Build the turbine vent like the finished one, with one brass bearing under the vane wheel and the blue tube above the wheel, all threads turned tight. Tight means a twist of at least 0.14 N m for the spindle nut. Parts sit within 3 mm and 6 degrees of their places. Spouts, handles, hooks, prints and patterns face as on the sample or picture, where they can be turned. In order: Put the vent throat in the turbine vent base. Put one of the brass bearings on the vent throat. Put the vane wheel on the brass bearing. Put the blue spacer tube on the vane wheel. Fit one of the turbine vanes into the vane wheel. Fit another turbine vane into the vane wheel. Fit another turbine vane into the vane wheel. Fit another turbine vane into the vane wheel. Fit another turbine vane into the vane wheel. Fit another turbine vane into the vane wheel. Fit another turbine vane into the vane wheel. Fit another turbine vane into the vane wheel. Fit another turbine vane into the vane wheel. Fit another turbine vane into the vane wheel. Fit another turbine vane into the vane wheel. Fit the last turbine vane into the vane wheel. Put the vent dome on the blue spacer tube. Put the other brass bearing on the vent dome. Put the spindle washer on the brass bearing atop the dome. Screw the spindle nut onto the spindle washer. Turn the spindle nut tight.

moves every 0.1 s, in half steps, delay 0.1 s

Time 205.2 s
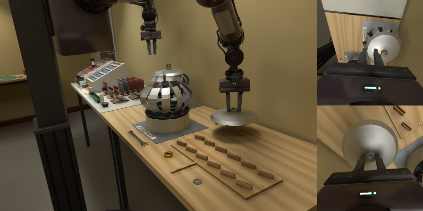C517 R567574479500600500401500513031e538465421 L488526599500600500588500547022e417436590

R442396526
R441398527
R431404533e493440515
R422412538e490434525
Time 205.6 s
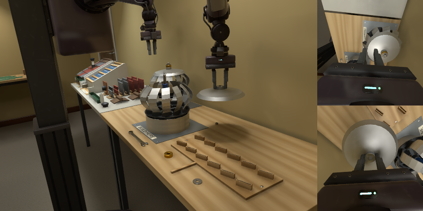C517 R555551486500600501401500513031e537453419 L488526599500600500589501547022e417437590

R415420541e487436533
R410428544e482434539
R404438545e479442550
R402450545e482462552
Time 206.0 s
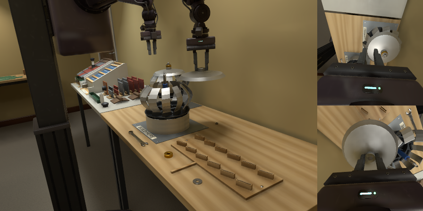C517 R536535496500600500401500513031e533439426 L488526599500600500589500547022e417437590

R396468549e479468560
R396486549e476474570
R406496543500498500500e479488567
R421498537e483502558
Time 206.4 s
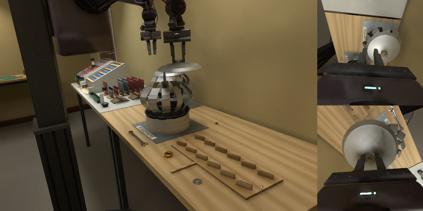C517 R514529507500600500401500513031e528434440 L488526599500600500589500547022e417436590

R443500524e488506541
R467498513e493504525
R485498503e497502513
R496498499e499500504
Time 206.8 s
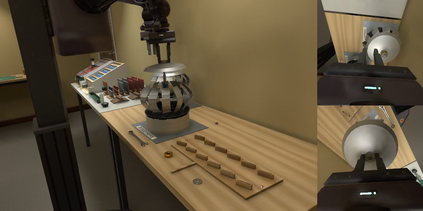C517 R503529512500600500401500512031e527434446 L488526600500600499588500547022e417436589

hold
hold
hold
hold
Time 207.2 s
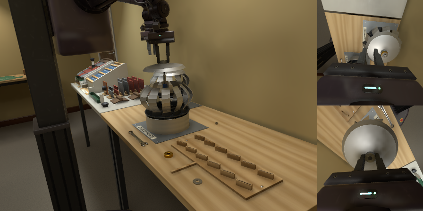C517 R503530512500600500401500512031e527434446 L488526599500600499589500547022e417436589

hold
hold
R498508496
R498518496502500501500
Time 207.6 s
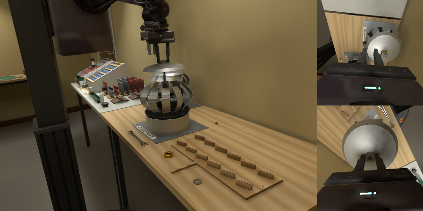C517 R503530512500600500401500512031e527435447 L488526599500600500588500547022e417436590

R498522496
R498522496
R500522497
R498520499
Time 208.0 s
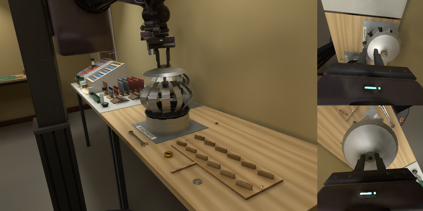C517 R503536512499600501401499512031e528438447 L488526599500600500589500547022e417436590

R497522498
R498524496
R500528497
R498534496
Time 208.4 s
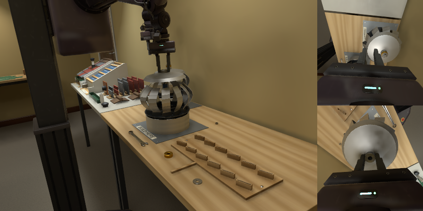C517 R503542512500600501401500512031e528441449 L488526599500600500589500547022e417436589

R498530496
R498524496e499512512
R497518498e497506510
R498512496
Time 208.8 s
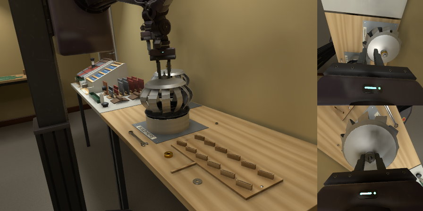C517 R503548512500600501401499512031e529444451 L488526599500600500589500547022e417436590

hold
R498500496
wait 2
R498500496500500500515
hold
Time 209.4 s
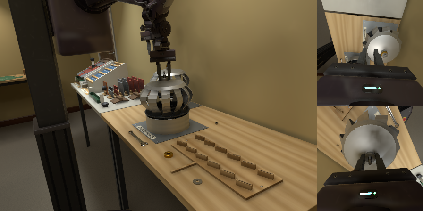C517 R503549512500600501401499512031e529445451 L488526599500600499589500547022e417436590

hold
hold
hold
hold
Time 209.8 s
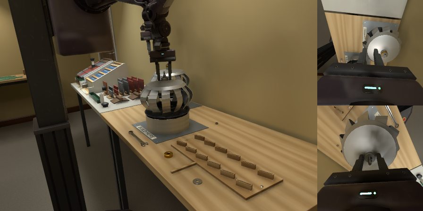C517 R502549512499600500401499512046e529445451 L488526599500600499589500547022e417437589

hold
hold
R500486500
R498472499
R499456494
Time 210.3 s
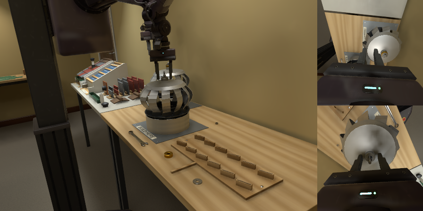C517 R502546512499600501401499512046e528443450 L488526599500600499589500547022e417436589

R500446490500502500500
R500460477500506500500
R499486459500508500500
R499512436500512500500e516504457
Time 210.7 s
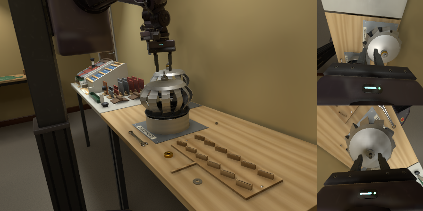C517 R502538508500600501401499516046e530440444 L488526599500600499589500547022e417436589

R498530415500518500500e520512445
R496540401500520500500e523522434
R495546392500522500500e521526428
R495556395500522500500
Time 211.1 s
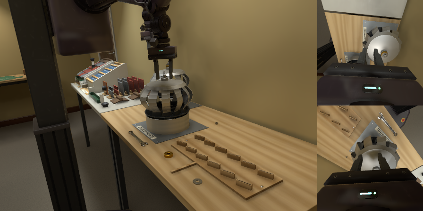C517 R502547487500600501405500531046e534443429 L488526599500600499589500547022e417437589

R495566402500520500500
R496576411497518500500
R495582418499518502500e509580433
R497586419500516500500e502598413
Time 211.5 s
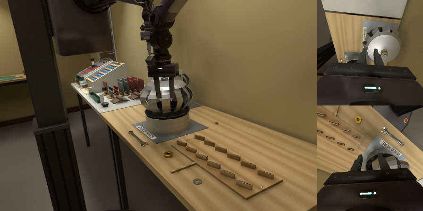C517 R501563468499600500410499544046e537457415 L488526599500600499589500547022e417437590

R496586416500516500500e485598402
R497584419500516500500e472586400
R496582421500516497500e464568406
R497574429500514497500e460550421
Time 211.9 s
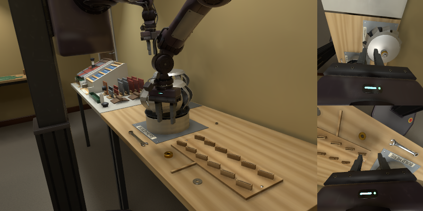C517 R501583450500600500417500555046e532476393 L488526599500600500589500547022e417436590

R497562442500512500500e465532437
R499542462500508500500e476518459
R500524477500504500500e483512477
R499510489e490508487
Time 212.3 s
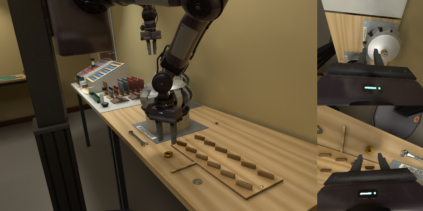C517 R501593441500600500420500560046e525481383 L488526599500600500589500547022e417436590

Re493506492
R499498502
hold
hold
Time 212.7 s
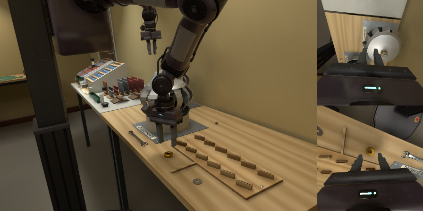C517 R500593440500600500420500560046e524482382 L488526599500600500589500547022e417436590

hold
hold
hold
R497500500
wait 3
R498514499501502498500
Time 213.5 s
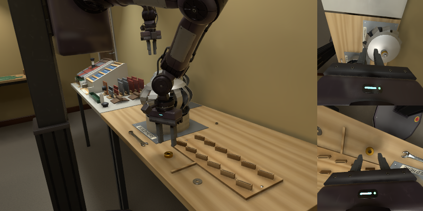C517 R500593441500600500420500560046e525482382 L488526599500600500589500547022e417436590

R498528499
R501542498
R500550500
R498540499
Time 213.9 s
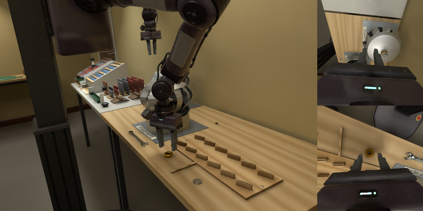C517 R501601441500600500421500561046e525486385 L488526599500600500589500547022e417436590

R498524499
hold
hold
R498500499500500500474
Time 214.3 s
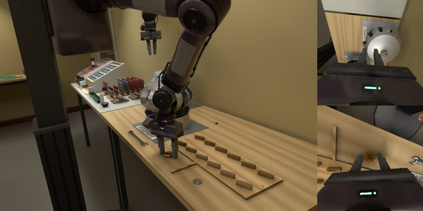C517 R500605441500600500421500561046e525488386 L488526599500600500589500547022e417436590

hold
hold
hold
hold
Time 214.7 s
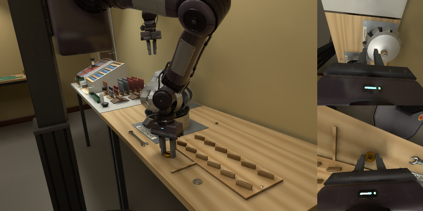C517 R500605441500600500421500561031e525488386 L488526599500600500589500547022e417436590

hold
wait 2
R500486497
R499470502
R499450517501496498500e509480505
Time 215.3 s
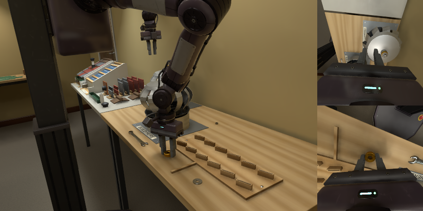C517 R500602441500600500421500561031e525487384 L488526599500600500589500547022e417436590

R499432537500492500500e520478520
R500414556500488500500e527478541
R501404567500486500500e533474559
R502400572500486500500
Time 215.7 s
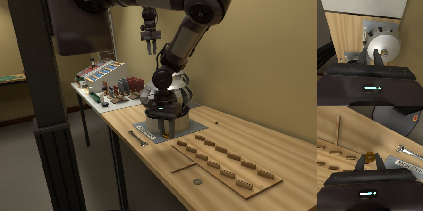C517 R501584452500600501416500554031e530481392 L488526599500600500588500547022e417437589

R501400574498486499500
R499400573498484499500e535444588
R499400573500484500500e528406598
R501404574499484502500e516390593 Le506498499
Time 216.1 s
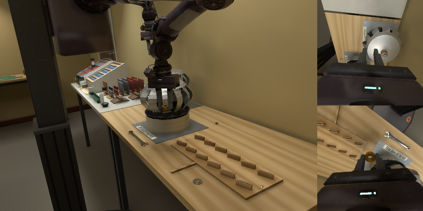C517 R501562469501600501410500544031e537468410 L488526599500600500588500547022e417437589

R500408578499484502500e501396587
R503416588500482500500e490408581
R502426595500480500500e479418585
R502436605502478501500e472432585
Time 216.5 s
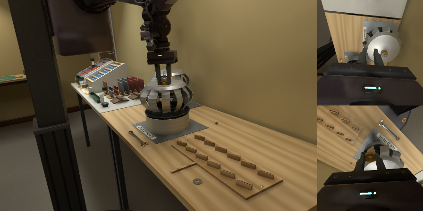C517 R502544489501600500405501531031e535446430 L488526599500600500589500547022e417436589

R504446606502478501500
R502460598500480500500
R502474585501482498500
R502486560503488500500
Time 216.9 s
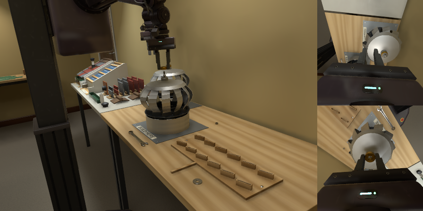C517 R503535511500600499401500516031e529440447 L488526600500600499588500547022e417436589

R500492533503494500500
R500496513
R500498500500498500500
hold
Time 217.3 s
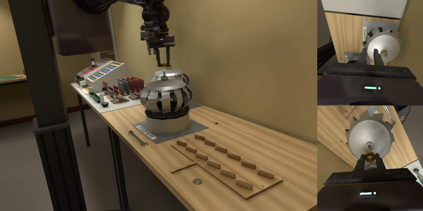C517 R503534516500600500401500513031e527440450 L488526599500600500589500547022e417436589

hold
hold
hold
hold
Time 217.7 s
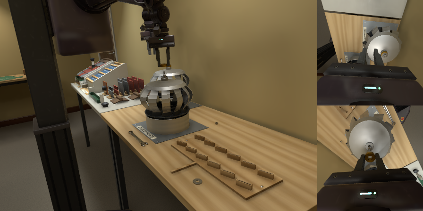C517 R503534516500600500401500512031e527440450 L488526600500600499589500547022e417436589

R499498494
hold
hold
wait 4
R499506489
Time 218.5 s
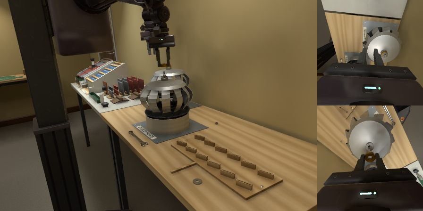C517 R503534516500600500401500512031e527440450 L488526599500600499589500547022e417436589

R498514480
R498520480502500501500
R499522484
R497524490e501510506
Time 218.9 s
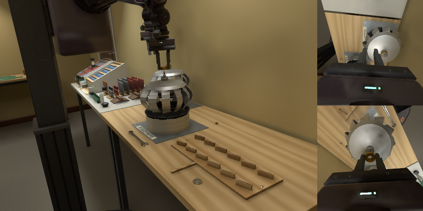C517 R503538512500600500401500512031e529442448 L488526599500600500589500547022e417436589

R498524496e499506507
R498522499
R498522499
R500518497
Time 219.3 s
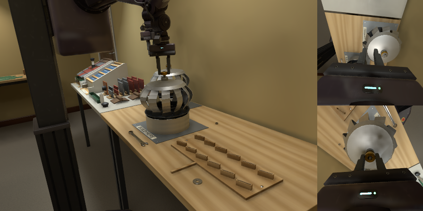C517 R503544513500600500401500512031e529444449 L488526600500600499589500547022e417436589

R499514494
R498506496
hold
hold
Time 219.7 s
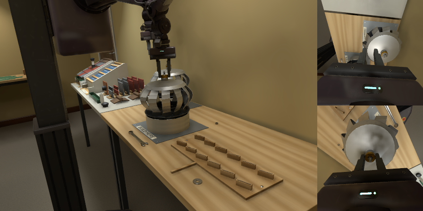C517 R503546512500600500401500512031e529446450 L488526599500600499589500547022e417436589

R498498496500500500515
hold
hold
hold
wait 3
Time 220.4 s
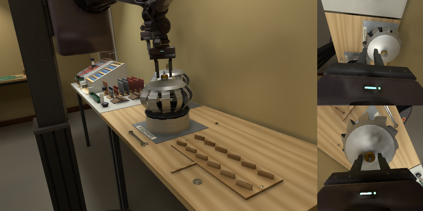C517 R502546512500600500401500512046e529446450 L488526599500600500589500547022e417436589

hold
R501488498
R500474497
R500460490
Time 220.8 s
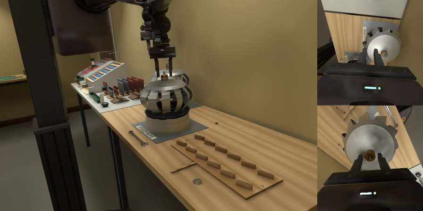C517 R503543513500600501401500512046e529444449 L488526600500600499589501547022e417436589

R502456478500500500496
R506472456
R509498429
R514526410e521508430
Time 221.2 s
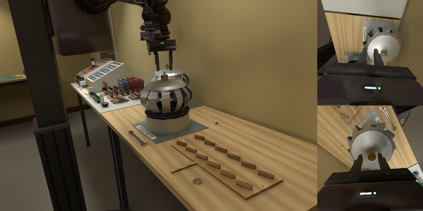C517 R504538504500600501401500512043e532442439 L488526600500600499589500547022e417436589

R516548398e520518425
R516556394e518526418
R514558394e512530419
R512558396
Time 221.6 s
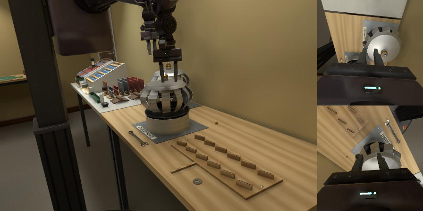C517 R508550481500600501401500512042e536446421 L488526599500600499589501547022e417436589

R514558394
R515558395e492556393
R515556395e479570377
R515556393e461572371
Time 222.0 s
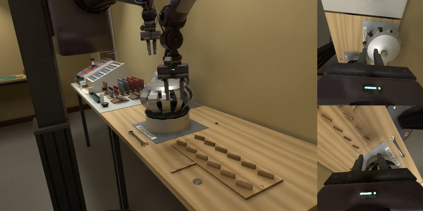C517 R511563459499600501401499512042e534458397 L488526599500600499588500547022e417436590

R515558393e442564372
R516558394e429546382
R515558395e423530397
R515556395
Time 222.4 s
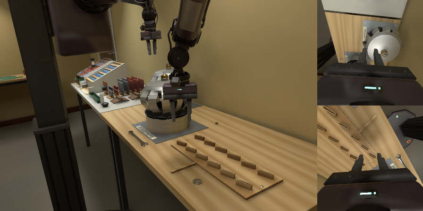C517 R515576435499600501401499513042e518469370 L488526599500600500589500547022e417437589

R515556395
R516556398
R514556400
R513550409500500497500
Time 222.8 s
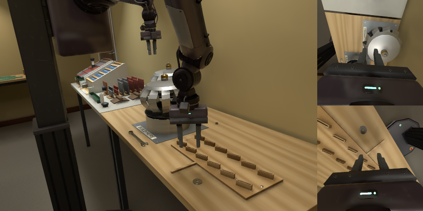C517 R519589412499600501401499513042e503469358 L488526599500600500589500547022e417437589

R509542423
R508528448
R503514470
R500506487
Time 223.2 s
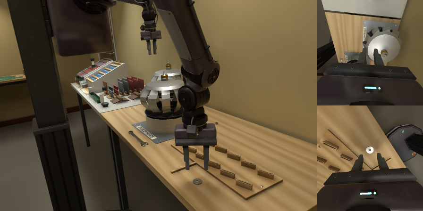C517 R520596400500600500401500513042e499468355 L488526599500600500589500547022e417437589

hold
hold
hold
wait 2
R498498503
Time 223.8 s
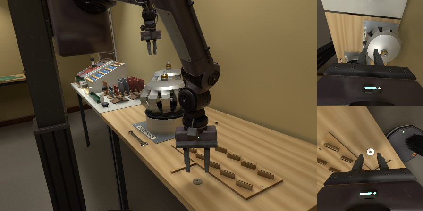C517 R520596399500600500401500513042e499468355 L488526599500600500589500547022e417437589

R499498504
hold
hold
hold
R497510498
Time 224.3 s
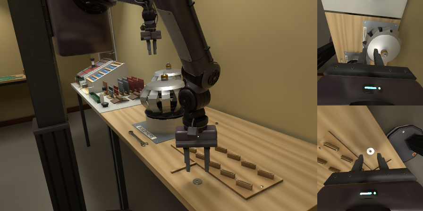C517 R521596400500600500401500513042e499468355 L488526599500600500589500547022e417437589

R497524498499500502500
R497536500
R499540502
R496532499
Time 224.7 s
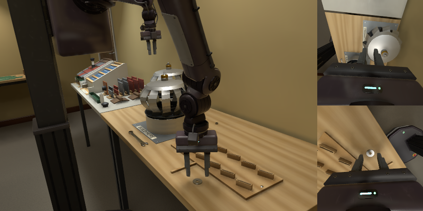C517 R521602400500600500401500513042e506471359 L488526599500600500588500547022e417437589

R497518498e508512509
R498506499e500510503
R498502499
hold
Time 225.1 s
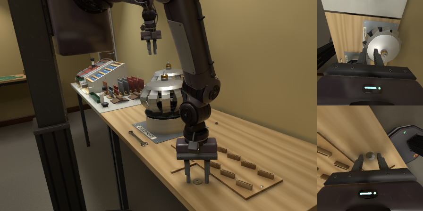C517 R520605400500600500401500513041e506473360 L488526599500600500589500547022e417436589

R498502499500500500474
hold
hold
hold
